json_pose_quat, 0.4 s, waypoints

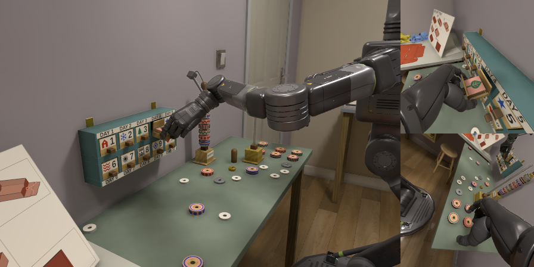R 301 -216 132, 0 0 -100, 26 97 -1, 45, tips 15 6 124, 15 88 125, 6 44 74, -10 40 66, -21 39 59. L 589 434 219, 62 0 -78, 0 -100 0, 35, tips 16 -13 125, 16 -80 125, 7 -45 63, -10 -43 56, -22 -42 51. Base. Camera 19 1169 499, 50 -82 -29, -85 -52 -1
{"right": {"position": [0.301, -0.216, 0.132], "rotation": [0.001, -0.131, -0.991, 0.003], "gripper": 0.045, "thumb": [0.015, 0.006, 0.124], "index": [0.015, 0.088, 0.125], "middle": [0.006, 0.044, 0.074], "ring": [-0.010, 0.040, 0.066], "little": [-0.021, 0.039, 0.059]}, "left": {"position": [0.589, 0.434, 0.219], "rotation": [0.003, 0.945, 0.000, 0.328], "gripper": 0.035, "thumb": [0.016, -0.013, 0.125], "index": [0.016, -0.080, 0.125], "middle": [0.007, -0.045, 0.063], "ring": [-0.010, -0.043, 0.056], "little": [-0.022, -0.042, 0.051]}, "base": [0.000, 0.000, 0.000]}

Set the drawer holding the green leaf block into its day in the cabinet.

{"right": {"rotation": [-0.001, -0.130, -0.991, 0.003], "ring": [-0.010, 0.039, 0.065]}, "left": {"position": [0.599, 0.434, 0.215], "gripper": 0.019, "thumb": [0.018, -0.037, 0.120], "index": [0.018, -0.055, 0.120], "ring": [-0.010, -0.042, 0.056], "little": [-0.021, -0.041, 0.051]}}
